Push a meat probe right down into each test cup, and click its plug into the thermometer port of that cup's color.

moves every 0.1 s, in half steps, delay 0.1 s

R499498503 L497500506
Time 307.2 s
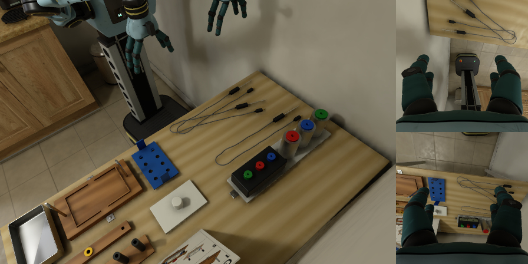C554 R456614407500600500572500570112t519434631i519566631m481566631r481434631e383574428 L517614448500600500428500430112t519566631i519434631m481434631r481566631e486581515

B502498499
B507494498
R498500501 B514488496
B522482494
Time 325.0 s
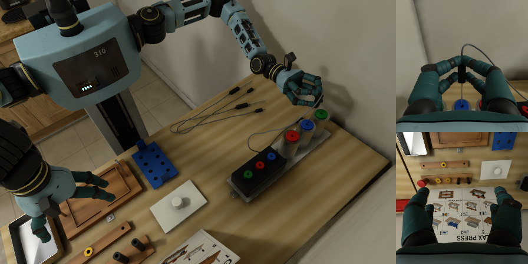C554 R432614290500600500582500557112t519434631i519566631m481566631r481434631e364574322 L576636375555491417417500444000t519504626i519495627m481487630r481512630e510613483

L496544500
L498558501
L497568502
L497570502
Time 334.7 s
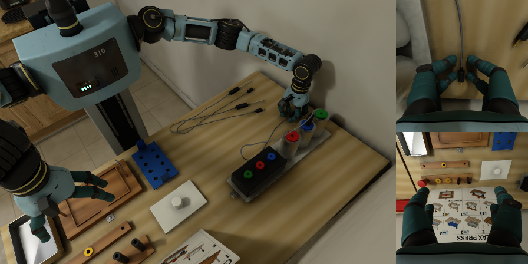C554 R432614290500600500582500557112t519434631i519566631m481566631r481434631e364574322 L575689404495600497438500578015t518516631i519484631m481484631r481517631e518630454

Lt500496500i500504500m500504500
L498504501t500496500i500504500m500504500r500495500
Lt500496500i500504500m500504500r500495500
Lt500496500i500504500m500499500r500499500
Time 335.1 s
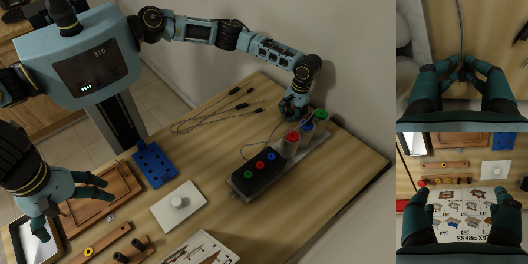C554 R432614290500600500582500557112t519434631i519566631m481566631r481434631e364574322 L575689404495600497438500579006t518511631i519489631m481486631r481514631e518630453

Lt500496500i500504500m500499500r500501500
Lt500496501i500504501
Lt500496500i500499500
Lt500495500i500499500
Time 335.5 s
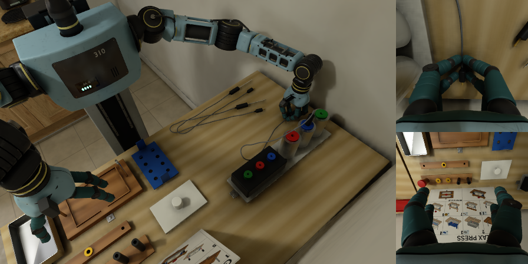C554 R432614290500600500582500557112t519434631i519566631m481566631r481434631e364574322 L575689404495600497438500579000t518507631i519492632m481487631r481515631e518630453

Lt500494499
Lt500484491i500527485m500524488r500476488
Lt500470477i500546461m500543466r500456466
Lt500463463i500552437m500550444r500449444
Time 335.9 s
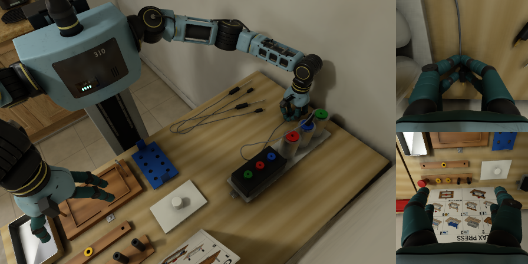C554 R432614290500600500582500557112t519434631i519566631m481566631r481434631e364574322 L575689404495600497438500579000t518503631i519492631m481489630r481513630e518630453

hold
Li500550438
Lt500465466m500548446r500451445
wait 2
L497478499
L495450496
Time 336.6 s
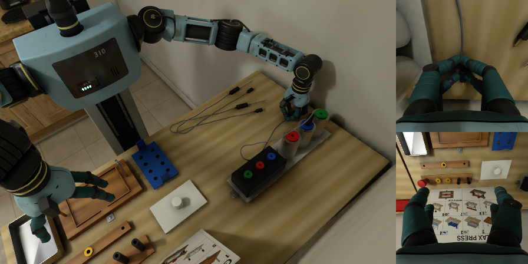C554 R432614290500600500582500557112t519434631i519566631m481566631r481434631e364574322 L575689404495600496438500579000t518501629i519493631m481490629r481512630e518630453

L489418488497498499500
L480398481490494499500
L471392473471484494500
L467392466451472491500
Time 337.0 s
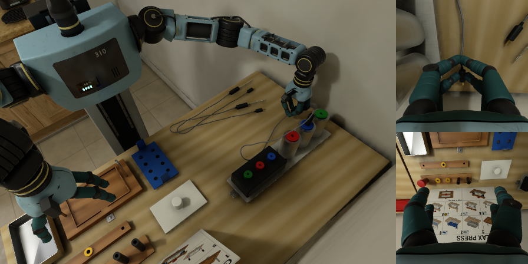C554 R433614290500600500582500557112t519434631i519566631m481566631r481434631e364574322 L574679402495600495437501578000t518501629i519493631m481490629r481511630e518628455

L463406464438466492500
L462418462433466495500
L464432461435468498500
L467440459437470499500
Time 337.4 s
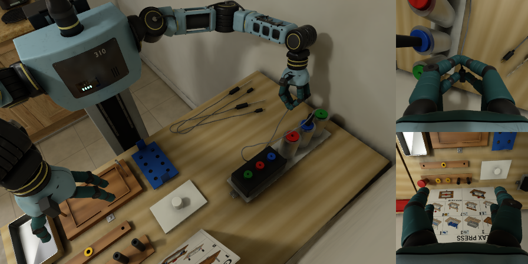C554 R432614290500600500582500557112t519434631i519566631m481566631r481434631e364574322 L569663395504594466426526562000t518501629i519493631m481490629r481511630e516621471

L469450458440472500500e467414563
L470456460439472502500
L472458459437472503500
L472460459437470506500
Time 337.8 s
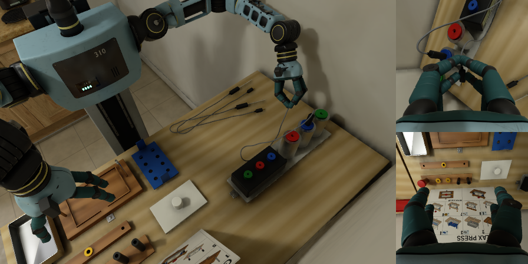C554 R432614290500600500582500557112t519434631i519566631m481566631r481434631e364574322 L564654387512577437418544538000t518501629i519493631m481490629r481511630e510606482

L471462452435468507500
L470466448434466510500
L468468444434464513500
L468474444434464514500
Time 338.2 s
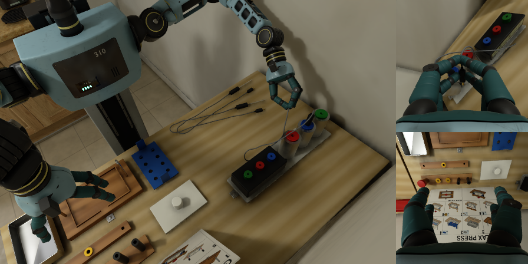C554 R432614290500600500582500557112t519434631i519566631m481566631r481434631e364574322 L560648379522551417412548506000t518501629i519493631m481490629r481511630e506601487

L467478443438464517500
L465482439442464519500
L461488435445464520500
L460496433448462523500
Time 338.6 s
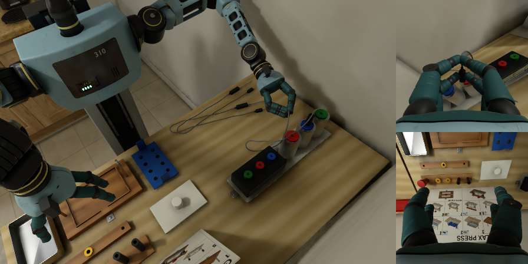C554 R432614290500600500582500557112t519434631i519566631m481566631r481434631e364574322 L555643369537522410411535472000t518501629i519493631m481490629r481511630e507608487

L460508433451462523500
L461520435457462525500
L464542440466468522500
L466558448477476516500e523574423
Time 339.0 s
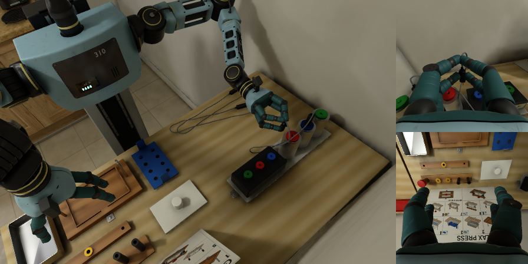C554 R432614290500600500582500557112t519434631i519566631m481566631r481434631e364574322 L550644358554504416416512447000t518501629i519493631m481490629r481511630e513616477

L475568464
L483566478
L492548491
L496524498500498500500
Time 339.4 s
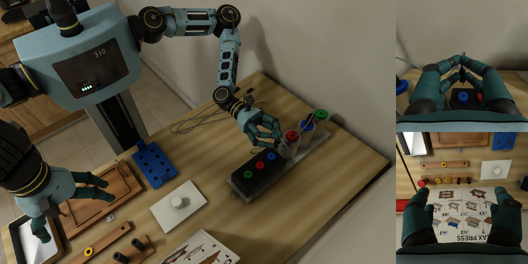C554 R432614290500600500582500557112t519434631i519566631m481566631r481434631e364574322 L545654351562500421421500438000t518501629i519493631m481490629r481511630e516627466

hold
hold
hold
L497506502503500494500
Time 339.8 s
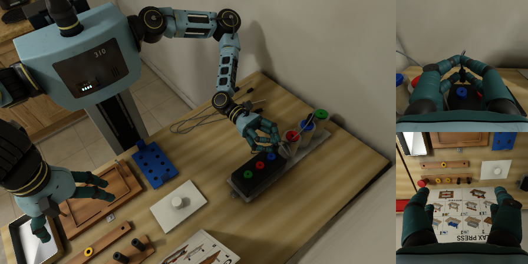C554 R432614290500600500582500557112t519434631i519566631m481566631r481434631e364574322 L545657351563500422422500437000t518501629i519493631m481490629r481511630e516629465

L497514502505500488500
L497520502505500488500
L497522502504500491500
L497522502
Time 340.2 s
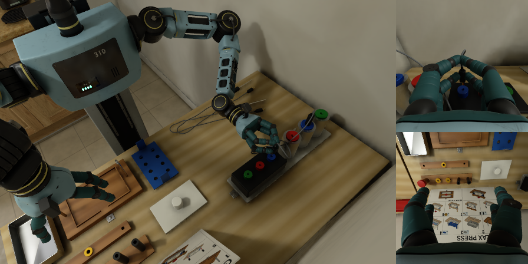C554 R432614290500600500582500557112t519434631i519566631m481566631r481434631e364574322 L545659351562498422422506438000t518501629i519493631m481490629r481511630e516630464

L497522502
L497520502
L497522502
L497522502
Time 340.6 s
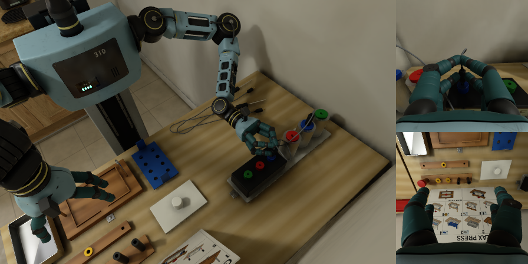C554 R432614290500600500582500557112t519434631i519566631m481566631r481434631e364574322 L545663351562498422422507438000t518501629i519493631m481490630r481511630e516631463

L497526502
L497524502
L498524501
hold
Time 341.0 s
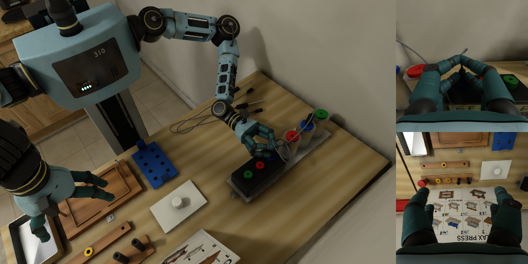C554 R432614290500600500582500557112t519434631i519566631m481566631r481434631e364574322 L545666351563497422422507437000t518501629i519493631m481490630r481511630e515633462

hold
L498506501
L498496501
L498494501
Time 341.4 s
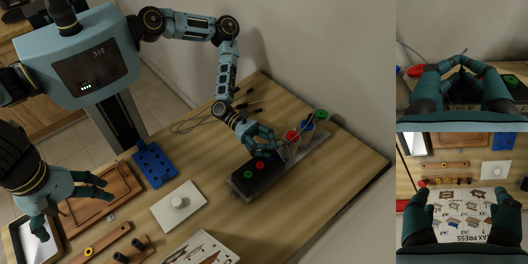C554 R432614290500600500582500557112t519434631i519566631m481566631r481434631e364574322 L545666351563497422422507437000t518501629i519493631m481490630r481511630e515633462

hold
hold
hold
hold
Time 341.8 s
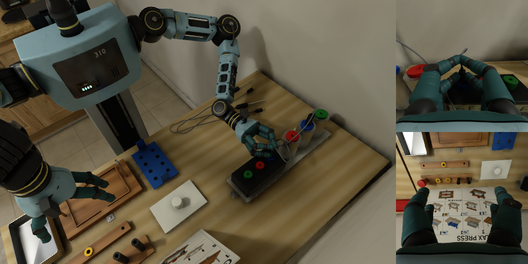C554 R432614290500600500582500557112t519434631i519566631m481566631r481434631e364574322 L545665351562498422422507438000t518501629i519493631m481490630r481511630e515633463

hold
Lt501469472i500548446m500546453r500453453
L497498499t500489490i500531476m500529480r500471480
Lt500516501i500495497m500496499r500503499
L495498503t500526502i500479500m500482501r500516501
L485496518t500527502i500474501m500480501r500519501
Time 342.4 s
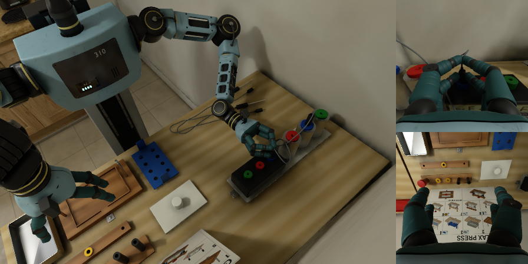C554 R432614290500600500582500557112t519434631i519566631m481566631r481434631e364574322 L545665351562498422422507438000t518508629i519494628m481488629r481513630e515633463

L473492538t500517501m500482501r500517501
L463484560505504497500t500505501i500491501m500492501r500508501
L458474579514512492500m500499501r500501501
L461468589530524483500r500499500
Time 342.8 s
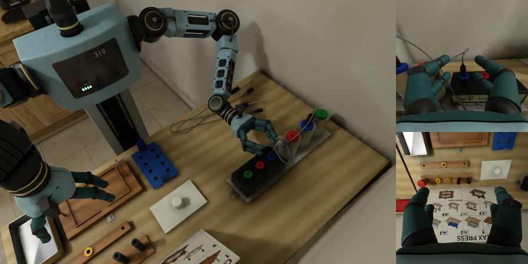C554 R432614290500600500582500557112t519434631i519566631m481566631r481434631e364574322 L541664357562499421422509439042t518529631i519471631m481470631r481530631e515630467

L466466591546536476500i500501500m500502500
L475472586558544472500r500499500
L479478581565546472500
L484486576567546473500
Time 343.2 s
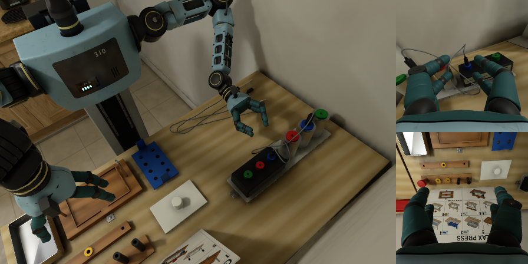C554 R432614290500600500582500557112t519434631i519566631m481566631r481434631e364574322 L536659372546512412414532460041t518528632i519471631m481472631r481528631e510613483

L486492572568546475500
L490498570571548476500
L491502569572548477500
L494504570574548481500e464428505
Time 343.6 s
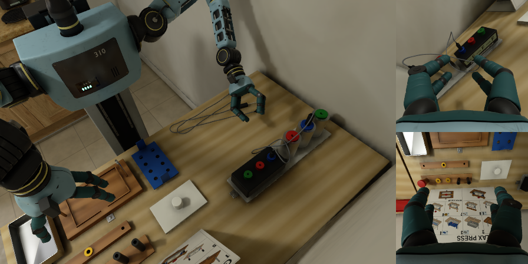C554 R432614290500600500582500557112t519434631i519566631m481566631r481434631e364574322 L533659383527541413415553499040t518528632i519472631m481472631r481528631e501597493

L494506570575548482500
L493510568576548484500
L493512568574548485500
L493516568575550487500
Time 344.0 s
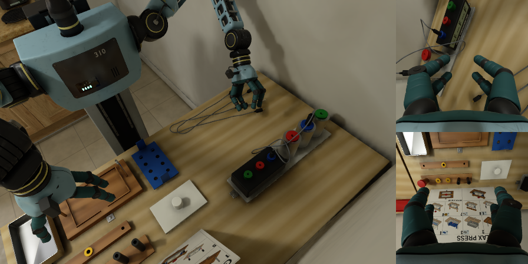C554 R432614290500600500582500557112t519434631i519566631m481566631r481434631e364574322 L532661395512572432427553543040t518528632i519472631m481472631r481528631e495586493

L494518570575550490500
L492520571576550491500
L492522571572550493500
L492524567569548495500e535496457
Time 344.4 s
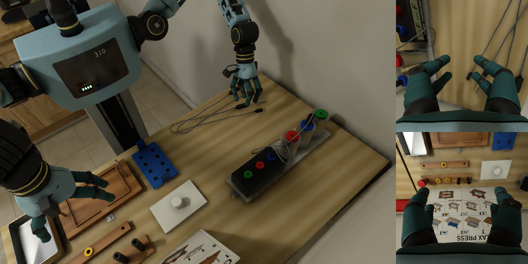C554 R432614290500600500582500557112t519434631i519566631m481566631r481434631e364574322 L531665407502594465448531580040t518528632i519472631m481472631r481528631e497581488

L492526562561544498500
L491526553545534498500
L491526544530522499500
L492520530
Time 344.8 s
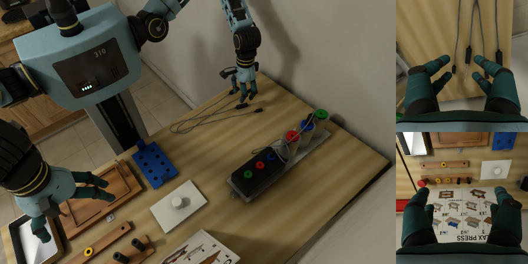C554 R432614290500600500582500557112t519434631i519566631m481566631r481434631e364574322 L530670417500600496469504595040t518528632i519472631m481472631r481528631e501580482

hold
hold
hold
L498498501
hold
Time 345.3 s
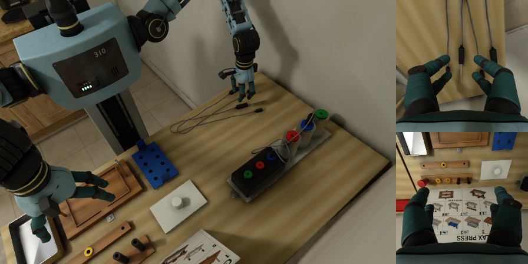C554 R432614290500600500582500557112t519434631i519566631m481566631r481434631e364574322 L530672420500600500472500596040t518528632i519472631m481472631r481528631e502580482

L498510501t500494500i500505500m500505500r500495500
L498530501
L498554501t500494500r500495500
L498570501500502500500t500494500i500505500m500505500r500495500
L498572501t500494500i500504500m500505500r500495500
